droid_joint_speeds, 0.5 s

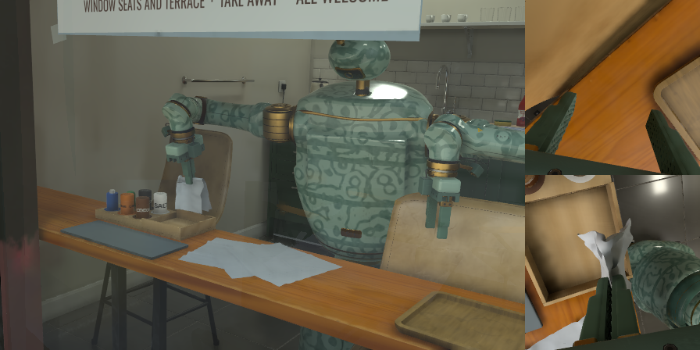R joints 100 107 -77 130 154 -134 -4, 284 -451 150, -24 4 -97, -95 19 25, 2. L joints 102 64 -79 136 134 -118 46, 398 246 136, 0 -1 -100, 91 41 -1, 70. Torso joints 177. Base. Camera 1668 348 474, -91 -38 -19, -39 92 4

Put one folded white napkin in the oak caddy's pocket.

[-0.06, 0.31, -0.17, 0.09, -0.27, 0.23, -0.42, 1.00, 0.00, 0.00, 0.00, 0.00, 0.00, 0.00, 0.00, 0.37, 0.000, 0.000, 0.000, 0.000]
